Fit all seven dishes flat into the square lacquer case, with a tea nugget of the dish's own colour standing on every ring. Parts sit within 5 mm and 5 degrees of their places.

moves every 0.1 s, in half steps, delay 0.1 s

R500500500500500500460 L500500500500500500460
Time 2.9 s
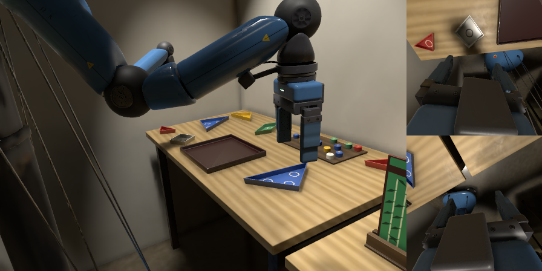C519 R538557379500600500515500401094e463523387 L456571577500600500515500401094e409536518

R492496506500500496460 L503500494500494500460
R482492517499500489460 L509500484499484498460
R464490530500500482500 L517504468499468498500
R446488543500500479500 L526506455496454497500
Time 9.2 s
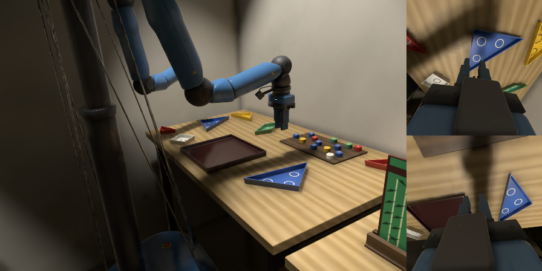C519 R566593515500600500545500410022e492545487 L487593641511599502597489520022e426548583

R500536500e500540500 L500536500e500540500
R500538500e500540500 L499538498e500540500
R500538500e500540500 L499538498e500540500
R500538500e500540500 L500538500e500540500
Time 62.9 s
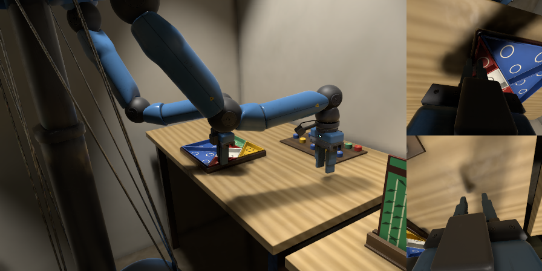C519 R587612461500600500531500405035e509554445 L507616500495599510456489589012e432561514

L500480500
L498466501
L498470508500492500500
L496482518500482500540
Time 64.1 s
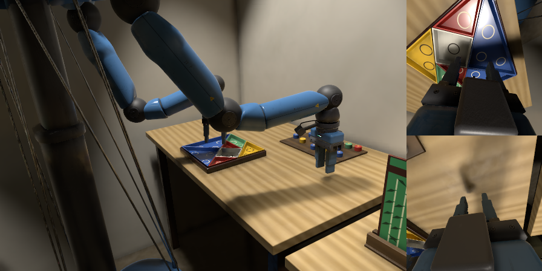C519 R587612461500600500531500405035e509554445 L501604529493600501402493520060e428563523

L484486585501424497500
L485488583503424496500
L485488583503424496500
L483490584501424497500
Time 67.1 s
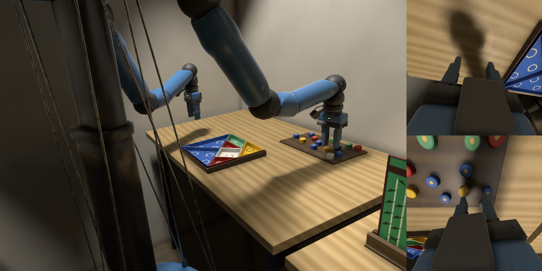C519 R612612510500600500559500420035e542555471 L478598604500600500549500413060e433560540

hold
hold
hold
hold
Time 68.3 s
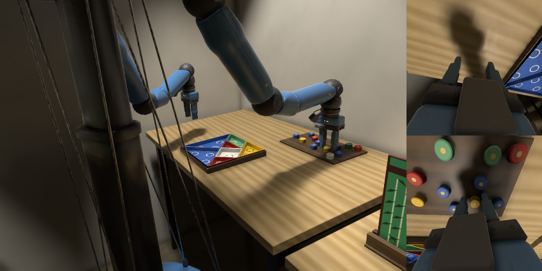C519 R612618516500600500563500422035e544554474 L475598604500600500552500415060e433560540

hold
hold
hold
hold
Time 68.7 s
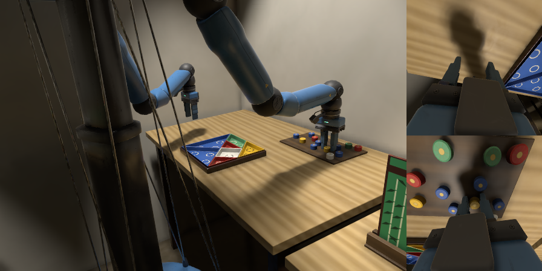C519 R613618516500600500563500422025e544554474 L476598604500600500552500415060e433560540

R500496500
R500480500
R498464501
R488458504500502500500
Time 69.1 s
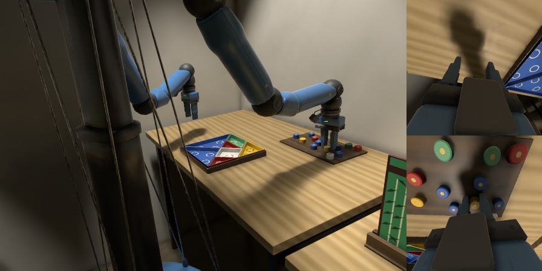C519 R612617516500600500563500422025e544554474 L476598605500600500552500415060e433560540

R473464505
R448476512500504500500
R420486520498506501500
R400490526498508501500
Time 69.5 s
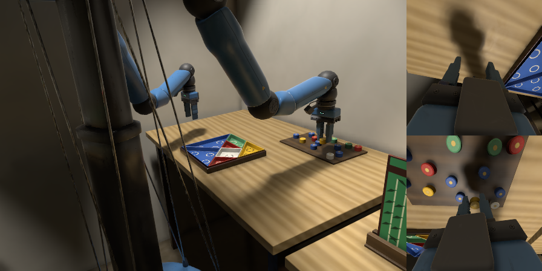C519 R606609517500600501561500421025e540557473 L476598604500600500552500415060e433560540

R390492527500510500500
R385494527501510502500
R386496529501508502500
R386500529500508500500
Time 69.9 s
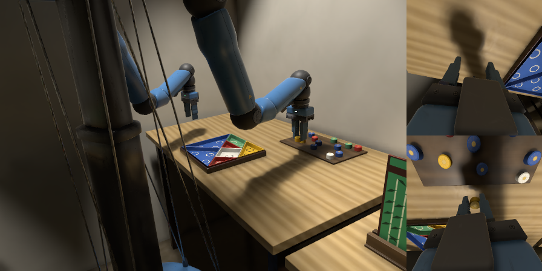C519 R583607523500600500556500417025e525563469 L476598605500600500552500415060e433560540

R386504529500510500500
R386508529501510502500
R390510527501508502500
R404510524499508503500
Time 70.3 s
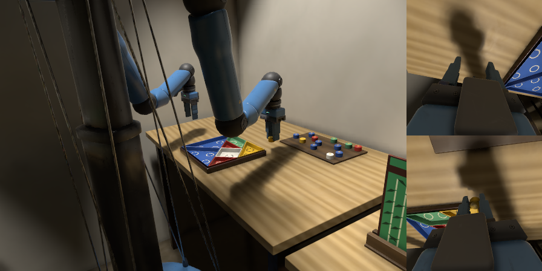C519 R558608529501600500550500413025e514566465 L476598605500600500552500415060e433560540

R424508520499506503500
R453506514501504502500
R474502507
R488500504
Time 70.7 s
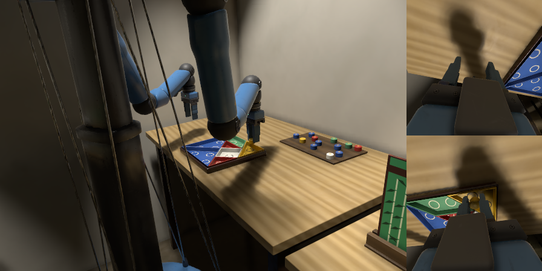C519 R541609533500600500546500411025e509567462 L475598605500600500552500415060e433560540

hold
R500500500
hold
R500502500
R500510500
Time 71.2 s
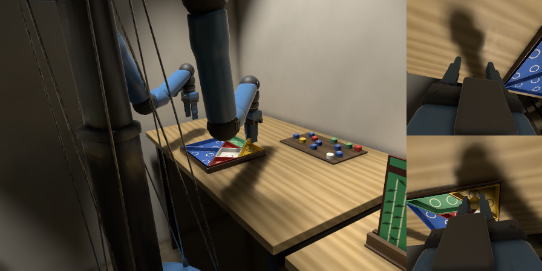C519 R540610534500600500545500411025e508567462 L476598604500600500552500415060e433560540

R500518500
R500522500
R499524498
R500520500
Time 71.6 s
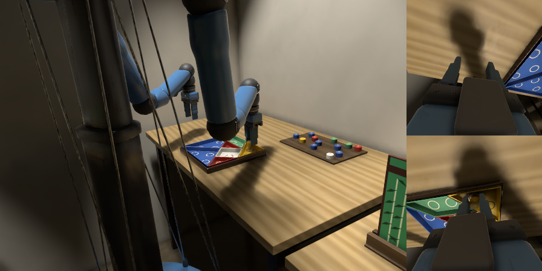C519 R540613534500600500545500411025e508567462 L476598604500600500552500415060e433560540

R500516500
R500510500
R500504500500500500504
hold
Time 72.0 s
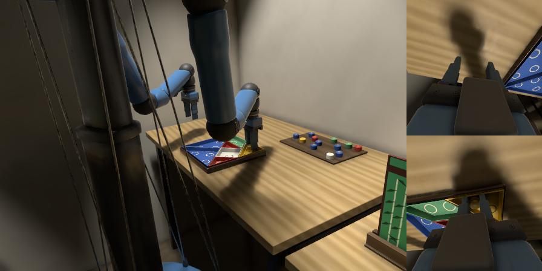C519 R540617534500600500545500411025e508567461 L476598605500600500552500415060e433560540

R500496500
R500480500
R500466500
R509470504500496500500
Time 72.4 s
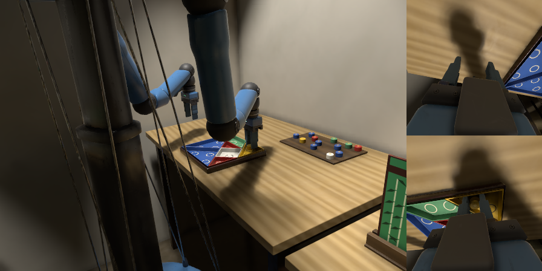C519 R540615534500600500545500411025e508567461 L476598605500600500552500415060e433560540

R522482511500488500510
R548488522500476500500
R572490534500462500500
R591492542500452500500
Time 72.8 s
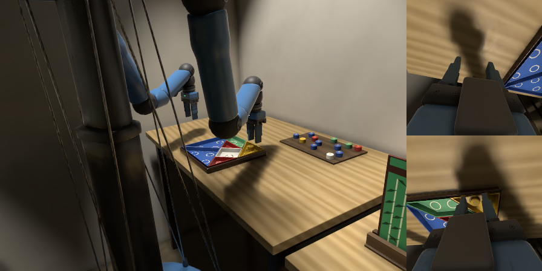C519 R545610537500600500554500416035e511566466 L475598604500600500552500415060e433560540

R600492547500448500500
R604496547501448497500
R604500547501446497500
R602504548500446500500
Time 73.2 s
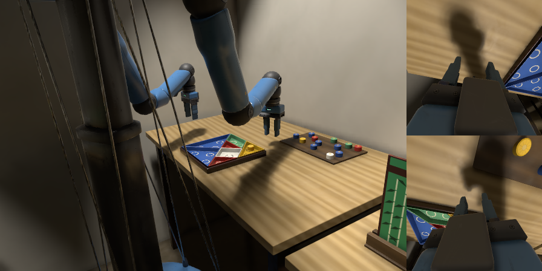C519 R567609546499600500581500442035e523560480 L476598605500600500552500415060e433560540

R600506547500448500500
R587508540501454497500
R569508531501464497500
R543506520502478499500
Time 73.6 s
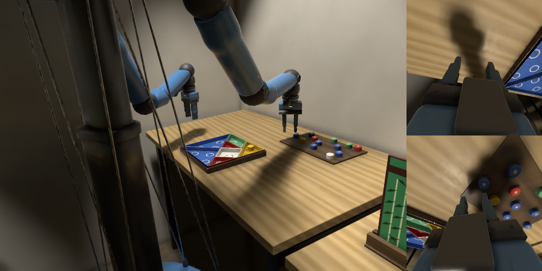C519 R588611556499600500597501477035e538548494 L476598605500600500552500415060e433560540

R522502511502488499500
R509500504
hold
hold
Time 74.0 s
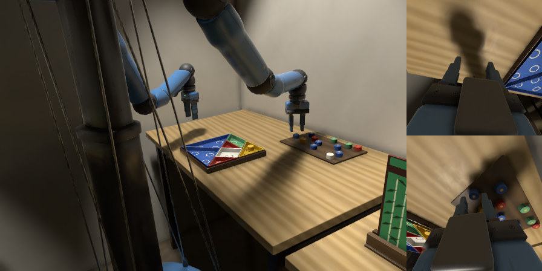C519 R594612559500600500599500488035e544541498 L476598604500600500552500415060e433560540

hold
R498512501500498500500
R498524501
R498526501
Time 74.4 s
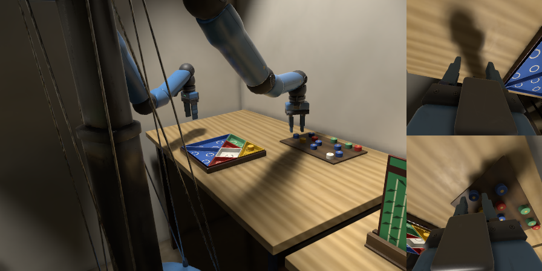C519 R594613559500600500599500489035e544541498 L476598604500600500552500415060e433560540

R498520501
R500514500
R500508500500500500488
hold
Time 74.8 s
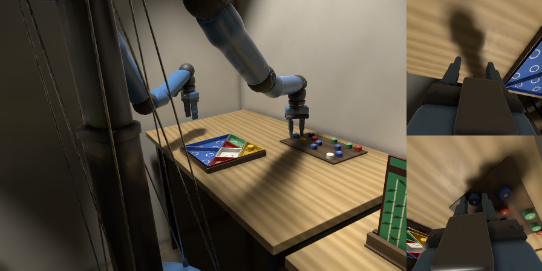C519 R594618559500600500599500489035e545540500 L476598605500600500552500415060e433560540

hold
hold
hold
hold
R499496498
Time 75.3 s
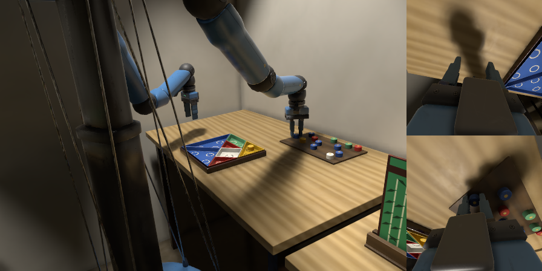C519 R594618560500600500599500489025e545539500 L476598605500600500552500415060e433560540

R499480498
R497464499
R488460499
R473464496
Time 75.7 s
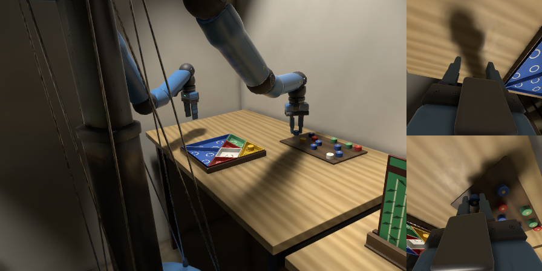C519 R594613559500600500599500489025e544541499 L476598605500600500552500415060e433560540

R442476493
R413488490500498500500
R390492486
R379492485500498500500
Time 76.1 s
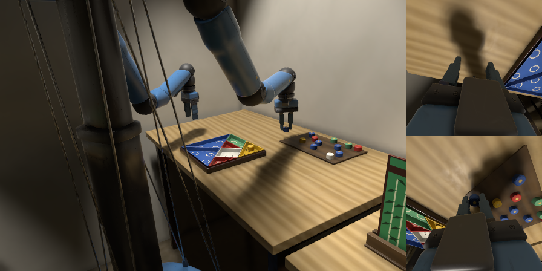C519 R579608558500600500599500490025e535550493 L476598605500600500552500415060e433560540

R373494483
R373498483498498501500
R374500485
R374502485501498502500
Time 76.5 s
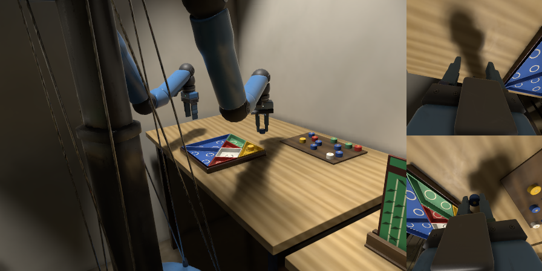C519 R552607554501600500600499491025e520560484 L475598604500600500552500415060e433560540

R374504485501496502500
R374506485
R374508485498498501500
R378508483
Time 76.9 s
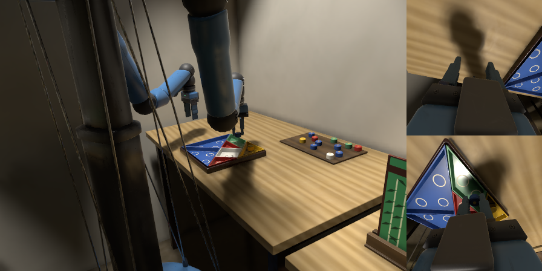C519 R525608551501600500600499493025e509564475 L476598604500600500552500415060e433560540

R395508486
R416508490501498502500
R445506495
R471504497
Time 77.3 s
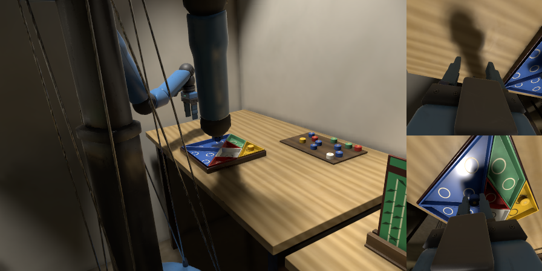C519 R504609548501600500600499494025e503566470 L475598604500600500552500415060e433560540

R488502499
hold
hold
hold
R498512501
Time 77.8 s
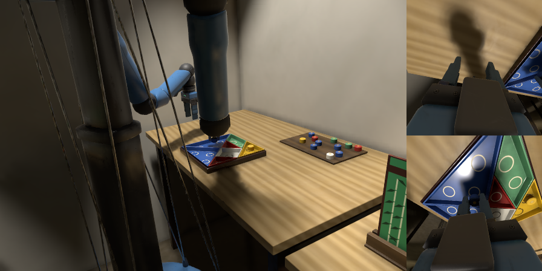C519 R501610548500600500600500494025e502566469 L476598605500600500552500415060e433560540

R499526503
R499530503
R500526500
R500518500
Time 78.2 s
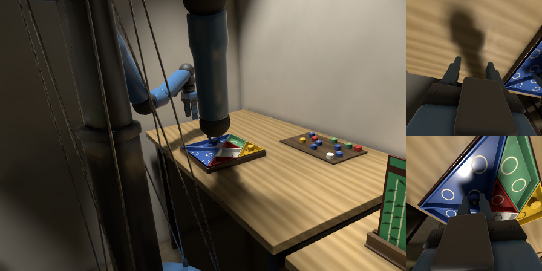C519 R501614548500600500600500494025e502566469 L476598604500600500552500415060e433560540

R500510500500500500504
hold
R500496500
R500480500
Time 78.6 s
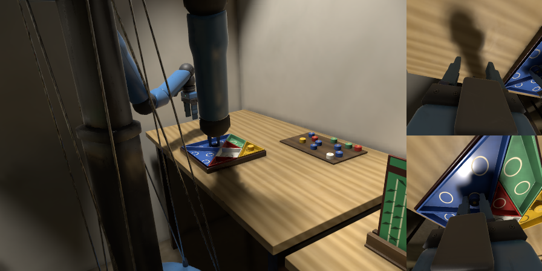C519 R501617549500600500600500494025e502566469 L476598604500600500552500415060e433560540

R502466499
R512470498500498500500
R529482498500496500506
R559490496498492501500
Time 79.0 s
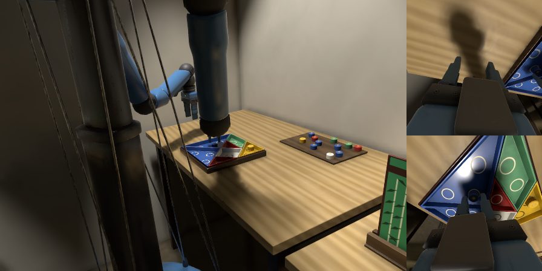C519 R502612548500600500600500495029e502566469 L476598605500600500552500415060e433560540

R590492495500488500500
R613492495500484500500
R623492493500482500500
R629494491499482498500
